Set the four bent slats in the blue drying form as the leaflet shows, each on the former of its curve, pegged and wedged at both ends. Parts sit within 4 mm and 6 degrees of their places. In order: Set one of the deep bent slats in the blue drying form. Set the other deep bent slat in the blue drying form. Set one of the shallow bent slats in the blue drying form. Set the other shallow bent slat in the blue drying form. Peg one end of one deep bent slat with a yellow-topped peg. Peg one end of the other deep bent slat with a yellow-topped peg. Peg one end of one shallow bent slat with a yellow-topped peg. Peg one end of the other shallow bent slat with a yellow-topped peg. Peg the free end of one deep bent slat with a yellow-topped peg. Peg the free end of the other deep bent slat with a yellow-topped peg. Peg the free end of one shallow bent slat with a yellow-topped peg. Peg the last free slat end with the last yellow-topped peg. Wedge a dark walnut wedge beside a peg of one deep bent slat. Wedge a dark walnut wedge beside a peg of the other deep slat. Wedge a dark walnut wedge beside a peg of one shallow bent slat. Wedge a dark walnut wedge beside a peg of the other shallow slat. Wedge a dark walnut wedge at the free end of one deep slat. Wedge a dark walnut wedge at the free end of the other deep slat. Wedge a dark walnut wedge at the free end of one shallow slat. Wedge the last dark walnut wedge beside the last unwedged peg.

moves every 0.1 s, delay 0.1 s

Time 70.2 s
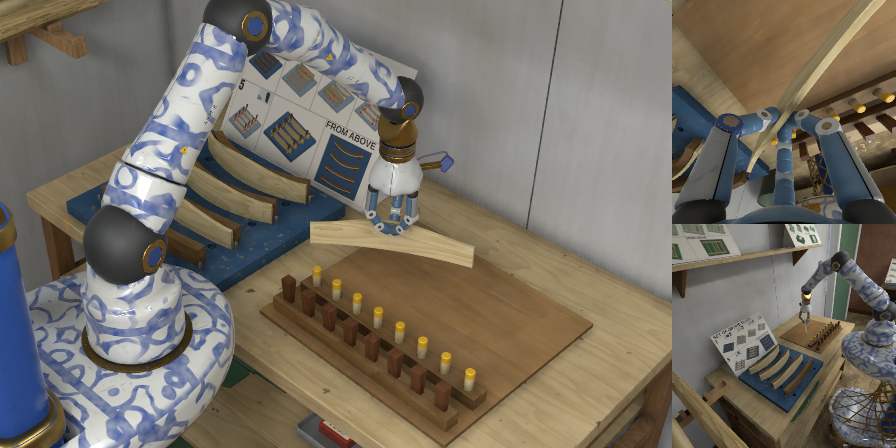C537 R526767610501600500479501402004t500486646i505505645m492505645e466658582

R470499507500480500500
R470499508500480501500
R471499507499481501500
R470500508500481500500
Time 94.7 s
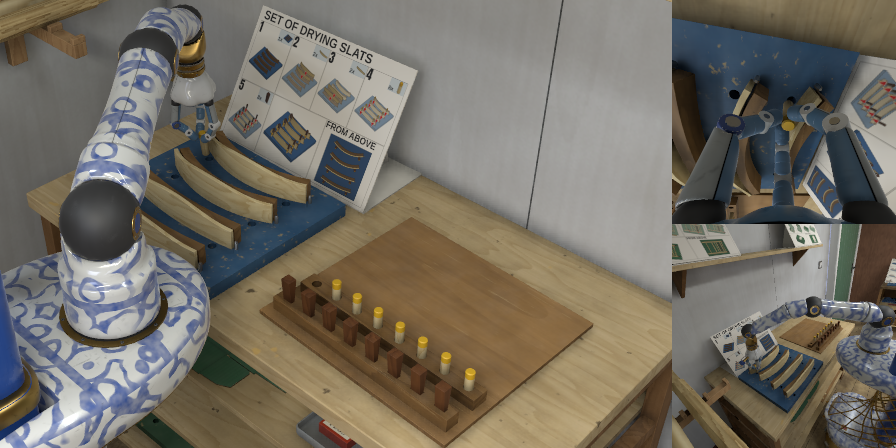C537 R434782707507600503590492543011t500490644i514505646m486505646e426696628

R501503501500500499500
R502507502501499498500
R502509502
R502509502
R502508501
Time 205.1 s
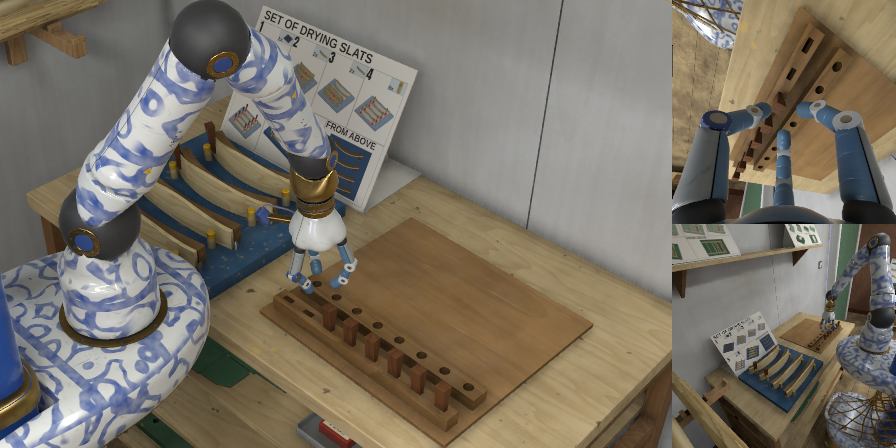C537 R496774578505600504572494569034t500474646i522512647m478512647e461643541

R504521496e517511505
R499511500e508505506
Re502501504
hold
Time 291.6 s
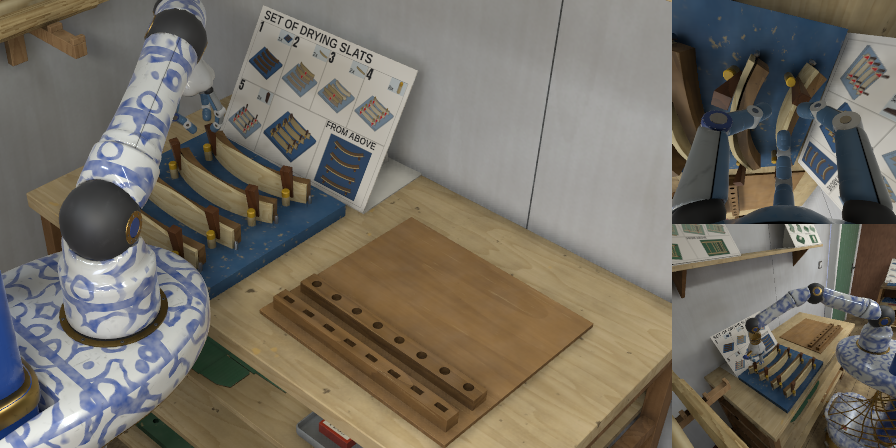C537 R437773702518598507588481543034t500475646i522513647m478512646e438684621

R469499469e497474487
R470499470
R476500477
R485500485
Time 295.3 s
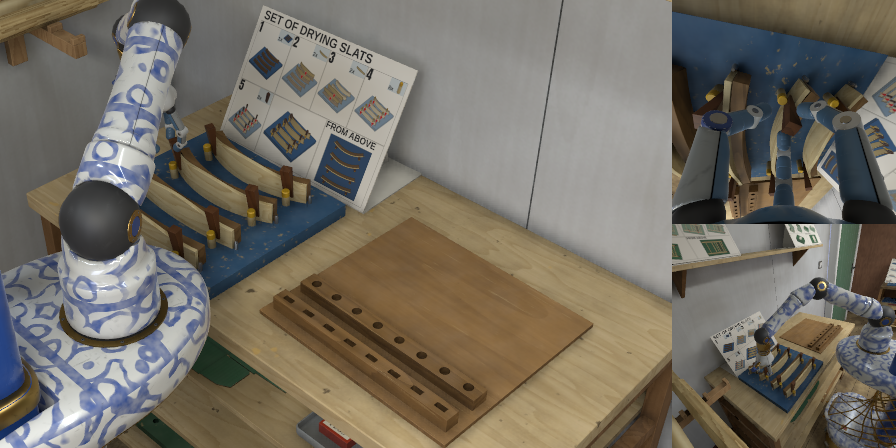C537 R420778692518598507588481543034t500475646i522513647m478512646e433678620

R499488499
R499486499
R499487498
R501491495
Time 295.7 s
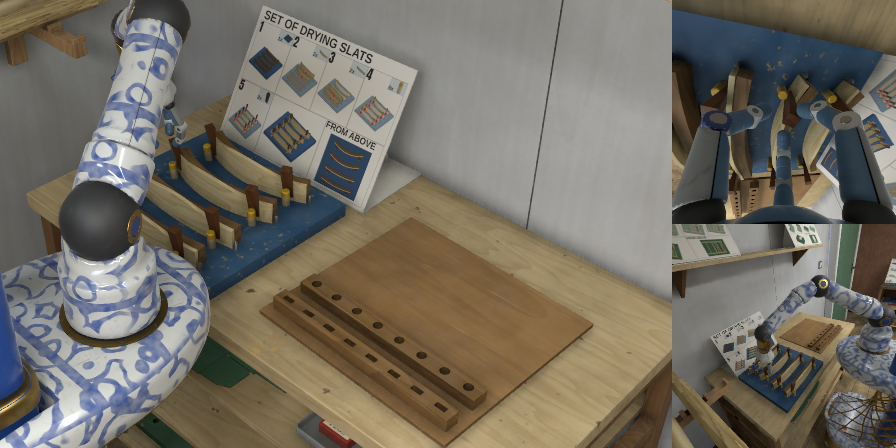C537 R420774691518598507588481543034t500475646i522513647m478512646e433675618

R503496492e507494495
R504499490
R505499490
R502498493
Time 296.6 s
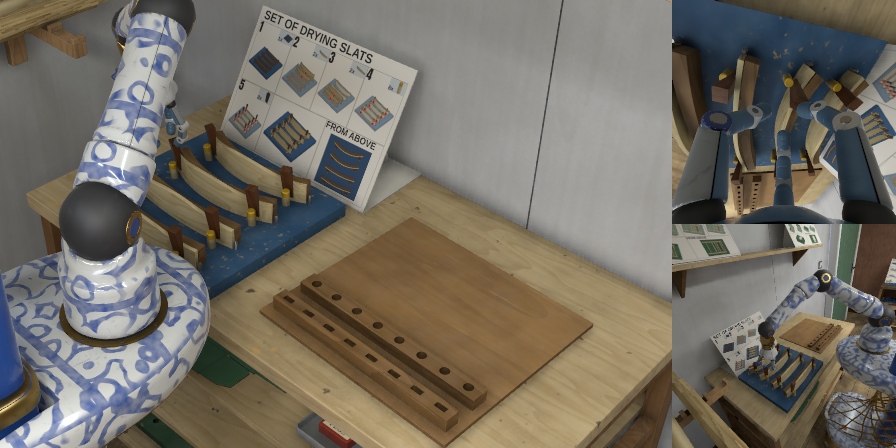C537 R422772687518598507588481543034t500475646i522513647m478512646e435671615

R502505498
R503506498
R503505498
R502505499
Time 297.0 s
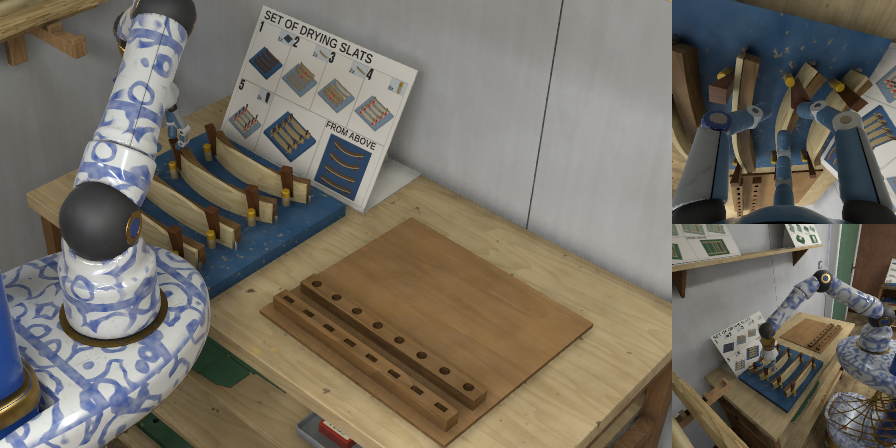C537 R422774686518598507588481543034t500475646i522513647m478512646e436671615

R501505501
R500505502
R500504502
hold
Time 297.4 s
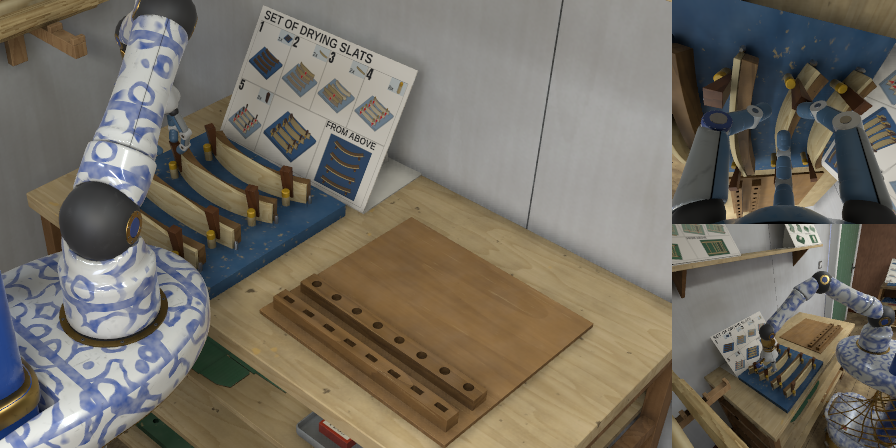C537 R423776686518598507588481543034t500475646i522513647m478512646e436673616

hold
hold
R500496500
R500492500
R498489497500499500500
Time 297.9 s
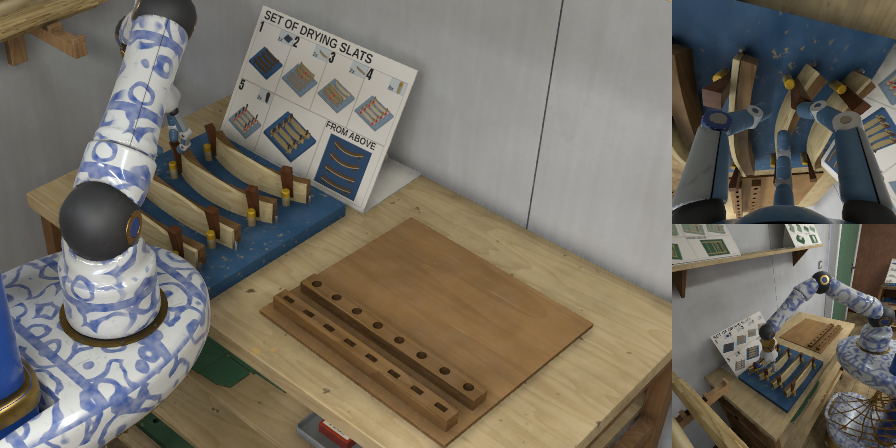C537 R423775687518598507588481543034t500475646i522513647m478512646e436673616

R495489493499497500500
R485493482499494501500
R476497472499491502500
R471499466499489502500
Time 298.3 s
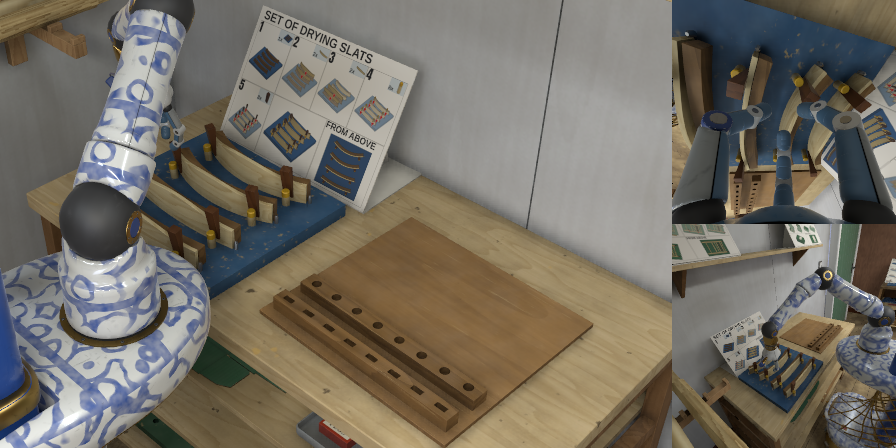C537 R418772681516598507586482548034t500475646i522513647m478512646e435669614

R472499466498488502500e498485488
R478500474498491502500e500490492
R486500484499495501500
R493500493499497501500
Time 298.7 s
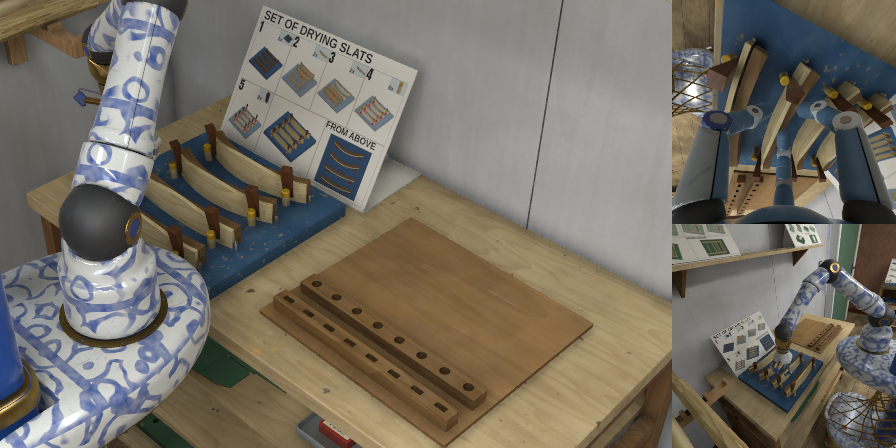C537 R408772669513599508578485560034t500475646i522513647m478512646e434662609

hold
hold
hold
R500499500
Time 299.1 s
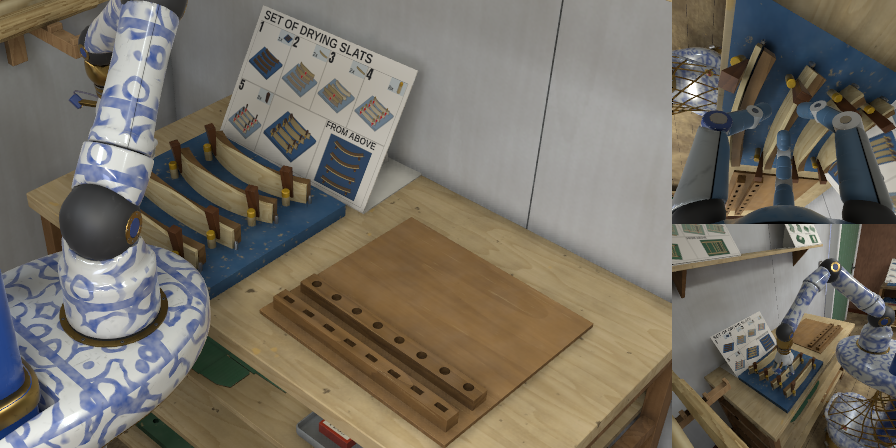C537 R407772668512599507577486562034t500475646i522513647m478512646e434661608

hold
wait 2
R500503501
R501506502
R501508502
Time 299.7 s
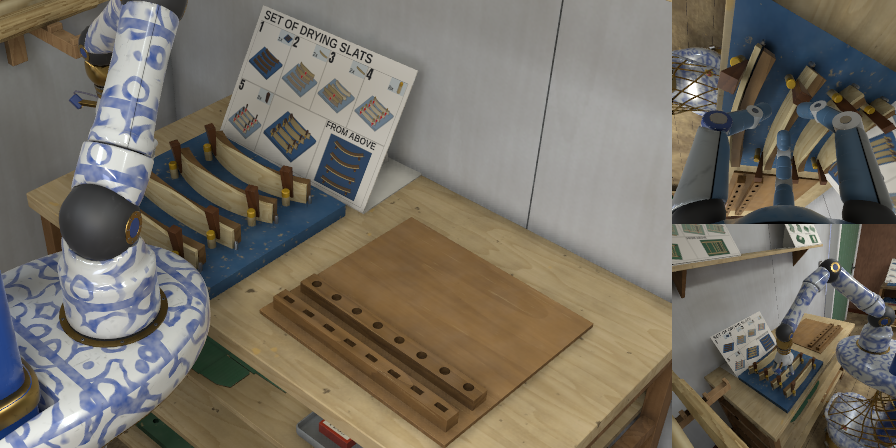C537 R407772668512599507577486562034t500475646i522513647m478512646e434661608

R501508501
R501506500
R502505500
hold
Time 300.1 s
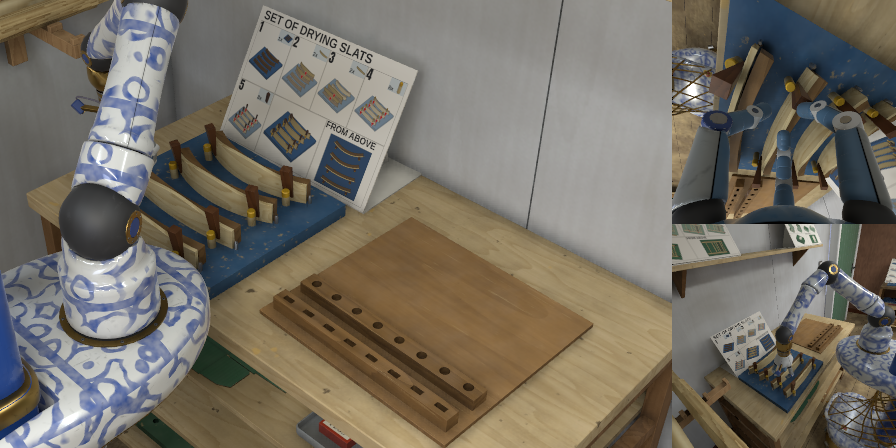C537 R407775669512599507577486562034t500475646i522513647m478512646e433663610

hold
hold
R500496500
R500492500
R498489498
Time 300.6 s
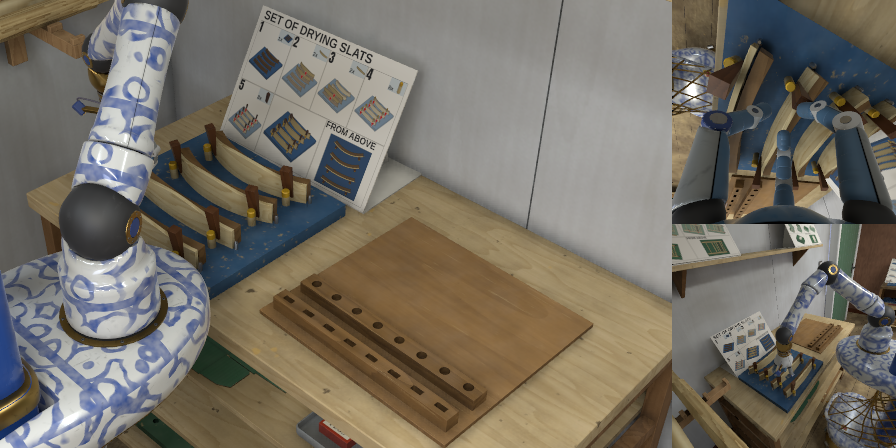C537 R408776669512599507577486562034t500475646i522513647m478512646e434663610

R495489494
R486492484499501501500
R476496475498501503500
R471499469497500504500e495492493
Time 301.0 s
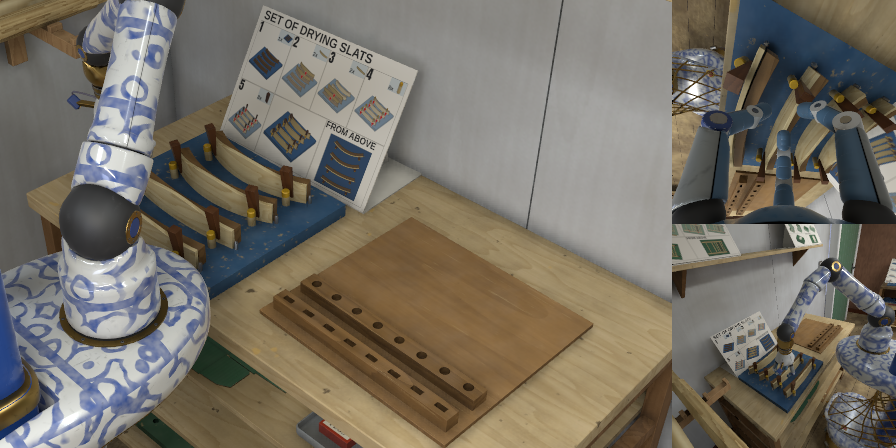C537 R406772667512599507577486562034t500475646i522513647m478512646e433660607

R472500470497500504500e495493494
R479500477e495495496
R486500485
R493500493499500501500
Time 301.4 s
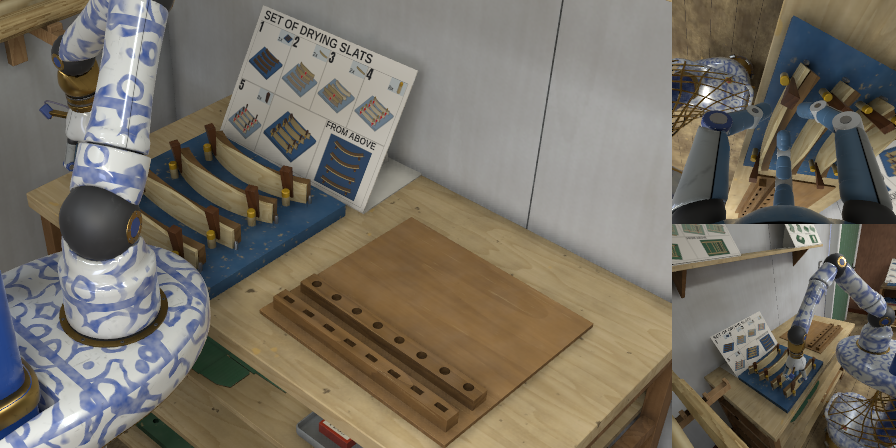C537 R394771654507600504578492561034t500475646i522513647m478512646e430656604

hold
hold
hold
hold
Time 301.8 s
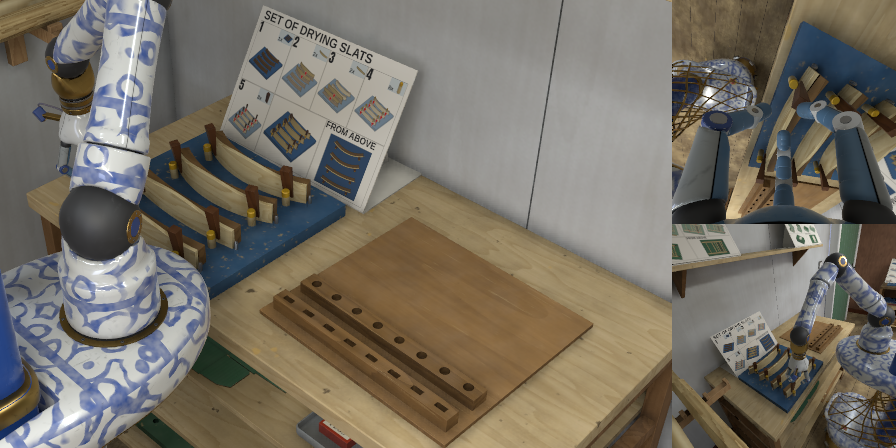C537 R392771653506600504579493561034t500475646i522513647m478512646e429656604

R501502499
R502504499
R503505498
R503505498
R502505500
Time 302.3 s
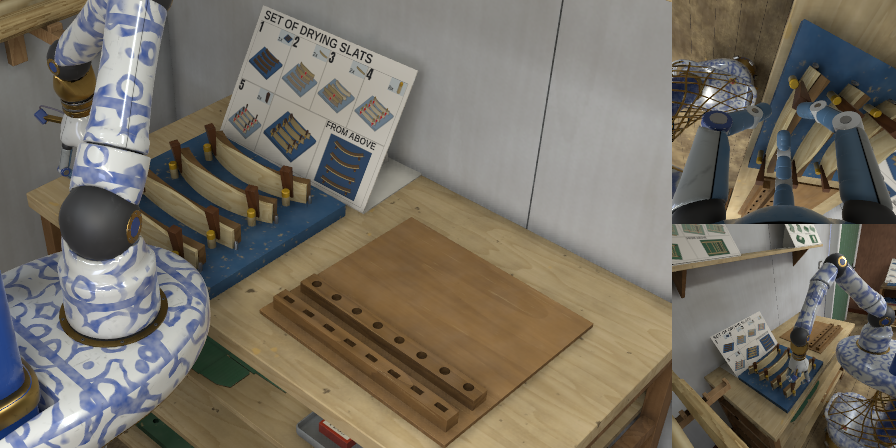C537 R393773652506600503579493561034t500475646i522513647m478512646e430656605

R500505501
R500505502
R500505502
hold
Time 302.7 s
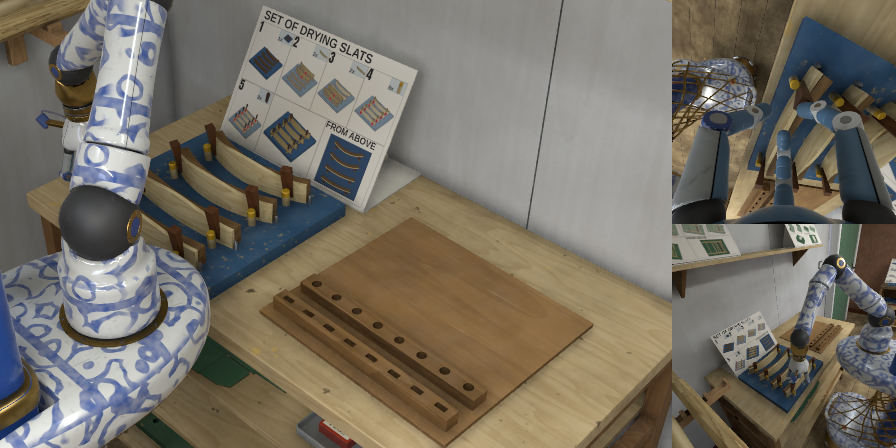C537 R393775652506600503579493562034t500475646i522513647m478512646e429658606

R500501500
hold
hold
hold
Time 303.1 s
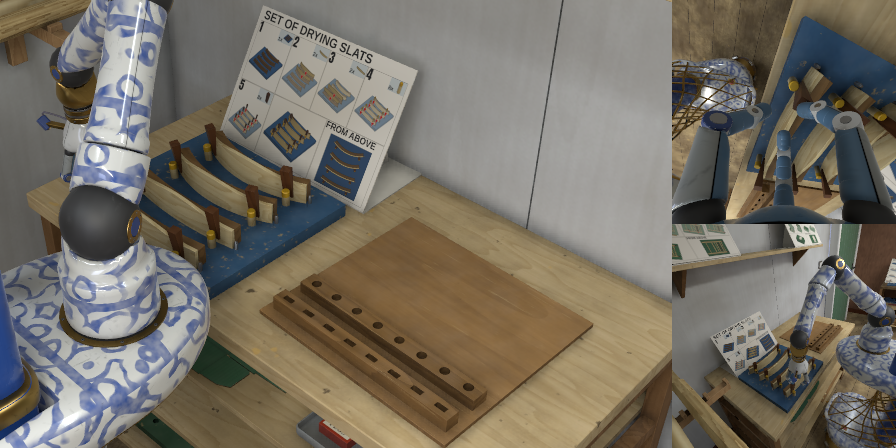C537 R393776653506600503579493562034t500475646i522513647m478512646e429658606

R500496500
R500492500
R500487498500499500500
R499484496500496500500
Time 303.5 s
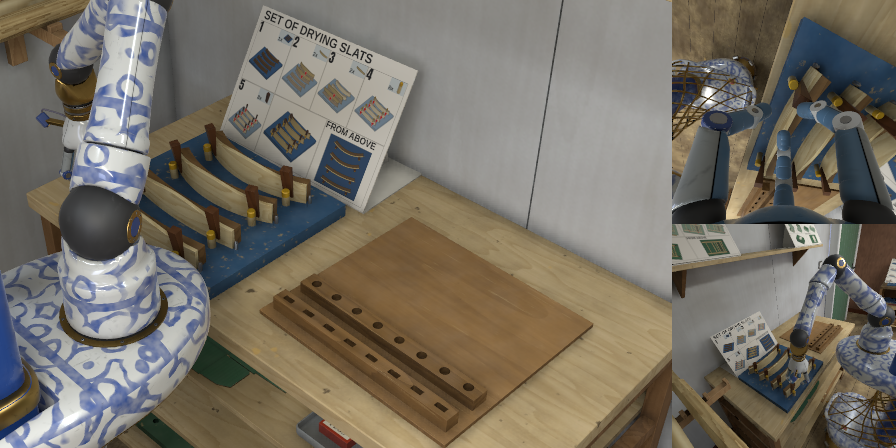C537 R393774653506600503578493562034t500475646i522513647m478512646e429657606

R495482489499491500500
R492481484499485500500
R491483481499482501500
R491486480499482501500
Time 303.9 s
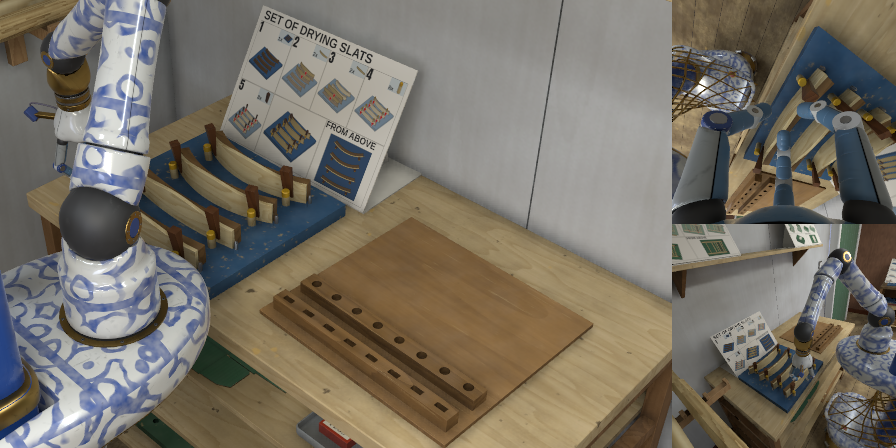C537 R390766648505600504568494573034t500475646i522513647m478512646e430653601

R490488480499482501500
R490488480498482500500e505494490
R490488480498482500500e506495491
R490488480499482501500
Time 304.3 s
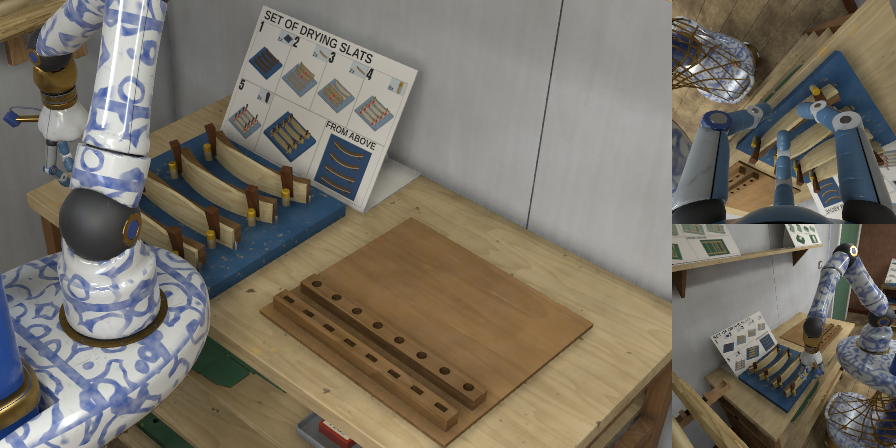C537 R386761639504600503546496589034t500475646i522513647m478512646e432649595

R490488481499482501500
R491488480499482501500
R491488480498481501500
R490488480498481500500
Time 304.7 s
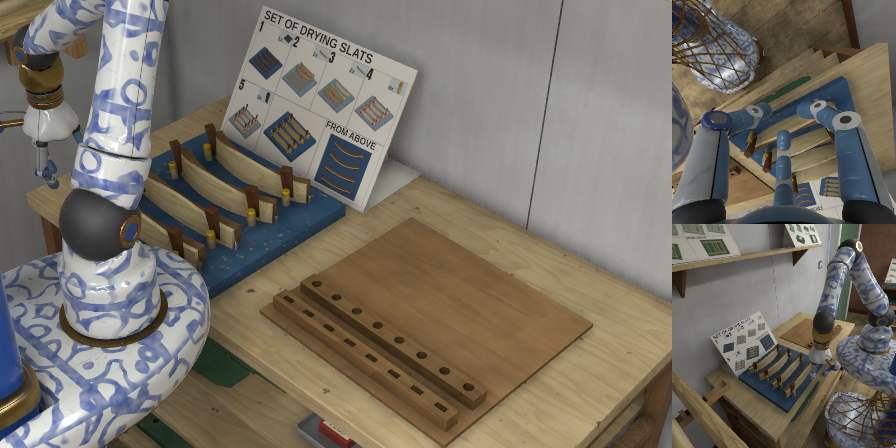C537 R382757632502600503524497597034t500475646i522513647m478512646e433646590

R490488481499482500500
R491489482499483501500
R493491484499486501500
R495493489499490500500
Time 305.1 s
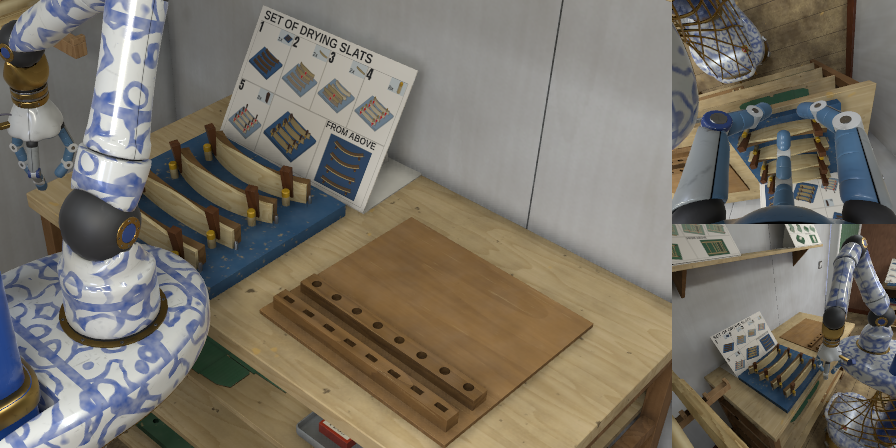C537 R378751623500600501495499600034t500475646i522513647m478512646e434643585

R497496494499495500500
R499499498
hold
hold
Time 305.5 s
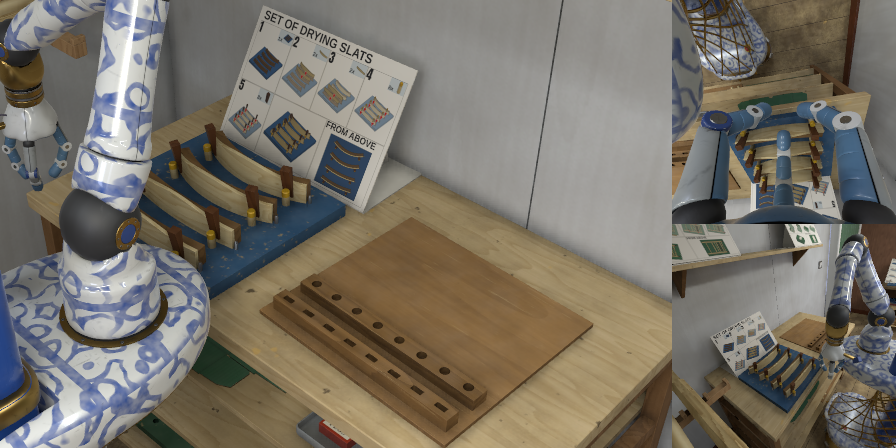C537 R377750621500600500488500599034t500475646i522513647m478512646e434642584

hold
hold
hold
hold
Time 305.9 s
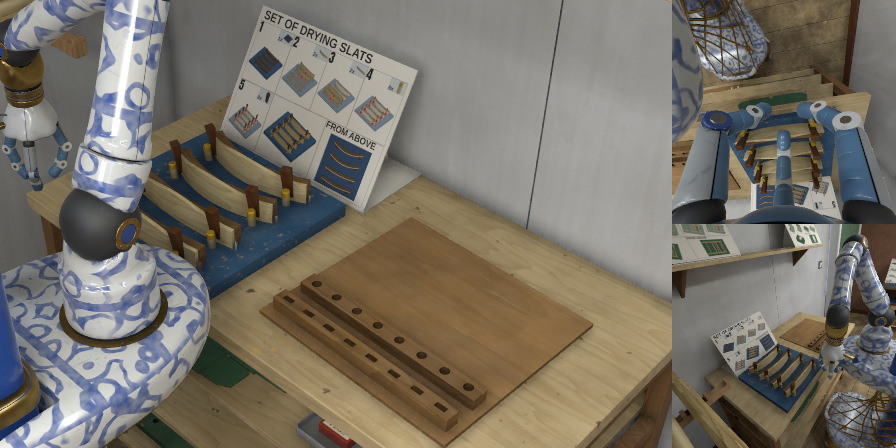C537 R377750621500600500488500599034t500475646i522513647m478512646e434643584

hold
hold
hold
hold
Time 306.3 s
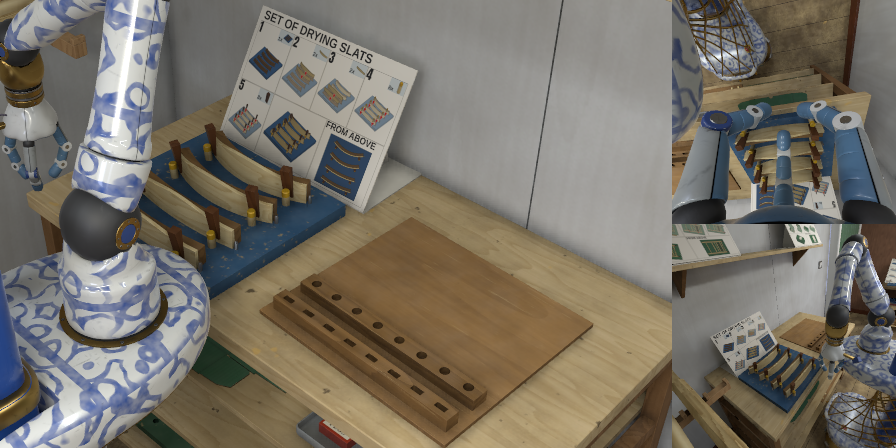C537 R377750621500600500488500599034t500475646i522513647m478512646e434643584

done
